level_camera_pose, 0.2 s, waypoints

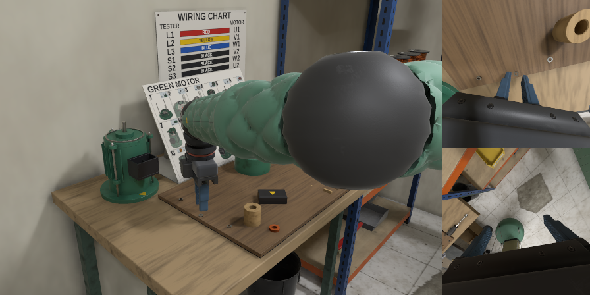R 900 163 1299, 0 100 0, 96 0 29, 110. L -44 448 746, 0 100 0, 31 0 -95, 23. Base. Camera 1296, 0 38 93, 100 0 0
R725541575500600500596500529110 L489612437500600500531500405023 B500500500

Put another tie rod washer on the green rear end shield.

L489616437
